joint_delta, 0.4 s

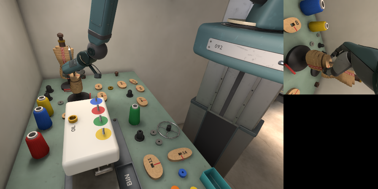R joints 65 68 95 -37 -55, 311 -583 145, -26 -61 -75, 91 -40 1, 26, tips 15 18 124, 15 73 125, 6 45 65. Torso joints 867. Base. Camera 514 99 478, -59 -60 -54, -74 67 7

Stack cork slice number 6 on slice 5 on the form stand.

R500513490496500503t500497500i500503500m500500500 B500500500
